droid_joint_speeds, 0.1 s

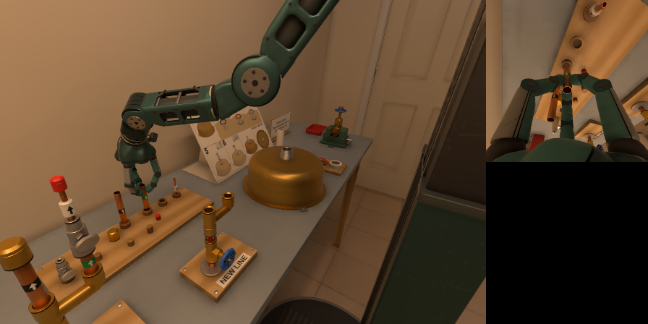R joints -28 26 55 -29 -50 -133, 537 197 96, 1 0 -100, -99 12 -1, 10, tips 0 -12 152, 11 6 152, -13 7 152. Torso joints 840. Base. Camera -23 510 467, 51 -74 -44, -82 -57 1

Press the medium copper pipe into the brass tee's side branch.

[-0.13, -0.45, 1.17, 0.13, -0.70, -0.25, 1.00, 0.000, 0.007, -0.009, -0.009, -0.009, -0.009, 0.017, -0.008, -0.009, 0.000, 0.000, 0.000, 0.00]
